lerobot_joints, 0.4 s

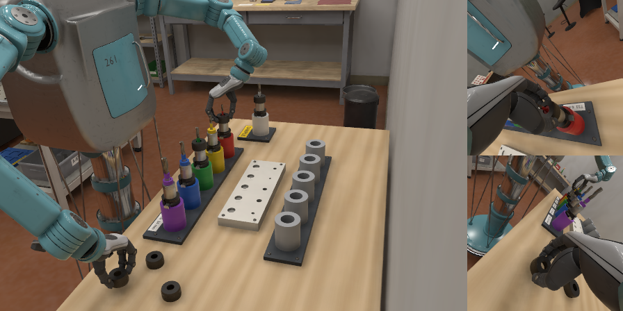R joints 49 74 -96 79 141 -45 -116, 295 -422 37, 1 0 -100, 13 99 0, 33, tips 16 23 124, 24 71 125, 6 72 125. L joints 71 48 -95 98 111 -78 -103, 324 205 152, 0 -1 -100, 83 56 0, 33, tips 16 -23 124, 24 -71 125, 5 -71 125. Torso joints 477. Base. Camera 805 -1008 702, -31 83 -47, 95 32 -6
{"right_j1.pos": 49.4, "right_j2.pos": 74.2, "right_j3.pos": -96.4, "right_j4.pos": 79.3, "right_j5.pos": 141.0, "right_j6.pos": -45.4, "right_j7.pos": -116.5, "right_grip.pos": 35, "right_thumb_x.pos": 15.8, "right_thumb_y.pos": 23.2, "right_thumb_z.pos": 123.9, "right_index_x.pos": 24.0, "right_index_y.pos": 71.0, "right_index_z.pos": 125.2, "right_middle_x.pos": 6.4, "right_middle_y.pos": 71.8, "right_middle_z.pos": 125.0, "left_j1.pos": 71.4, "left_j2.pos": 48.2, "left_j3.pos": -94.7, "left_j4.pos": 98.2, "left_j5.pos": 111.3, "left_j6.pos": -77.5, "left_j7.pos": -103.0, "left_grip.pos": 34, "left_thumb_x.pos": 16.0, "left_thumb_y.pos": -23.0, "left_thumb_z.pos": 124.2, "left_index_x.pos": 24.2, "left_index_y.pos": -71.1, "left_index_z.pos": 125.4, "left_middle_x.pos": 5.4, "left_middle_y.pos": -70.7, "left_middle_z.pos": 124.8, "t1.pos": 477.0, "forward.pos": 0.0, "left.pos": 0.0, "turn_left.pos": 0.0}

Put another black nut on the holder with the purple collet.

{"right_j1.pos": 62.3, "right_j2.pos": 71.7, "right_j3.pos": -95.8, "right_j4.pos": 89.9, "right_j5.pos": 121.2, "right_j6.pos": -65.6, "right_j7.pos": -114.2, "right_grip.pos": 19, "right_thumb_x.pos": 18.5, "right_thumb_y.pos": 51.8, "right_thumb_z.pos": 114.2, "right_index_x.pos": 21.7, "right_index_y.pos": 54.8, "right_index_z.pos": 121.1, "right_middle_x.pos": 6.1, "right_middle_y.pos": 56.6, "right_middle_z.pos": 119.9, "left_j1.pos": 77.1, "left_j2.pos": 34.1, "left_j3.pos": -102.9, "left_j4.pos": 96.5, "left_j5.pos": 101.3, "left_j6.pos": -96.6, "left_j7.pos": -135.0, "left_grip.pos": 19, "left_thumb_x.pos": 18.0, "left_thumb_y.pos": -52.9, "left_thumb_z.pos": 114.1, "left_index_x.pos": 22.0, "left_index_y.pos": -55.1, "left_index_z.pos": 121.3, "left_middle_x.pos": 5.3, "left_middle_y.pos": -56.0, "left_middle_z.pos": 119.9, "t1.pos": 477.6, "forward.pos": 0.0, "left.pos": 0.0, "turn_left.pos": 0.0}
